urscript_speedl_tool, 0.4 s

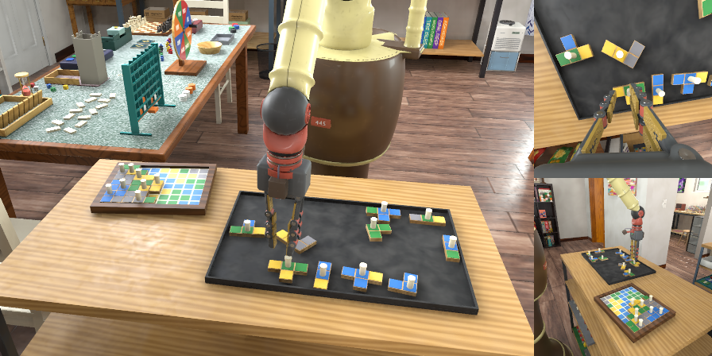R 32 593 763, 0 100 0, 95 0 -32, 28. Camera 668, 0 51 86, 100 0 0

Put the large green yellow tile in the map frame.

speedl(in_tool([-0.012, 0.034, 0.009, 0.01, 0.00, -0.05]), a=5)
rq_move(202)
